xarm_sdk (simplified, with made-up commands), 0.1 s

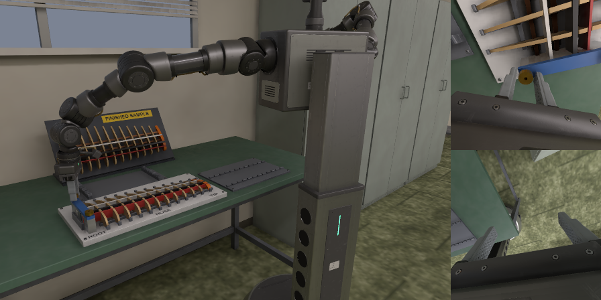R 492 -386 1128, 0 0 -100, 13 -99 0, 110. L 148 858 911, -1 0 -100, -98 20 0, 31. Base. Camera -988 816 1383, 87 -39 -29, -41 -91 0
right.set_servo_cartesian([492.3, -385.7, 1127.6, 179.9, 0.0, 7.5])
right.set_gripper_position(850)
left.set_servo_cartesian([147.8, 858.0, 910.7, 179.7, -0.3, -101.5])
left.set_gripper_position(238)
base.move(0.0, 0.0, 0.0)

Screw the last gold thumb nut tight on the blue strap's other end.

right.set_servo_cartesian([492.4, -385.8, 1127.5, 179.9, 0.0, 7.5])
left.set_servo_cartesian([147.9, 858.2, 910.4, 179.7, -0.3, -101.4])
left.set_gripper_position(0)
